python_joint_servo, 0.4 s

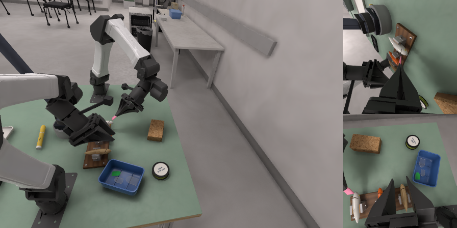R joints 86 -17 134 67 126 -102, 206 -127 112, 58 -10 -81, 11 -98 19, 32. L joints 41 21 100 67 39 -35, 202 19 86, -58 -53 -62, 70 6 -71, 0. Camera 325 -536 567, 14 75 -64, 99 -9 11
right.servo_j([1.506, -0.304, 2.346, 1.171, 2.195, -1.782])
right.gripper.move(0.032)
left.servo_j([0.722, 0.363, 1.738, 1.175, 0.675, -0.618])
left.gripper.move(0.000)

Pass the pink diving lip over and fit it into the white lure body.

left.servo_j([0.731, 0.370, 1.733, 1.183, 0.675, -0.612])
